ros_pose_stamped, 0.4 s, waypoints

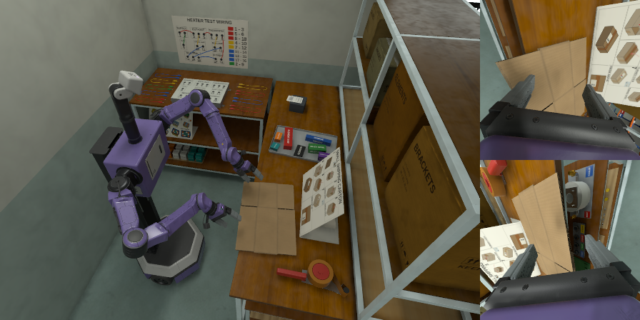R 556 -201 68, 71 3 -71, -71 -3 -71, 94. L 638 62 102, 66 -8 -75, 71 -27 65, 94. Base. Camera 722 -923 1276, -11 68 -72, 99 15 -1
right_pose: {position: {x: 0.5558, y: -0.2010, z: 0.0680}, orientation: {x: -0.667, y: 0.638, z: -0.264, w: 0.278}}
right_gripper: {position: 0.0940}
left_pose: {position: {x: 0.6383, y: 0.0623, z: 0.1024}, orientation: {x: 0.755, y: 0.553, z: 0.258, w: 0.240}}
left_gripper: {position: 0.0940}
base: {forward: 0.0000, left: 0.0000, turn_left: 0.000}

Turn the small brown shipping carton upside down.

right_pose: {position: {x: 0.5558, y: -0.2008, z: 0.0683}, orientation: {x: -0.668, y: 0.638, z: -0.264, w: 0.278}}
left_pose: {position: {x: 0.6320, y: -0.0203, z: 0.1295}, orientation: {x: 0.776, y: 0.474, z: 0.217, w: 0.355}}
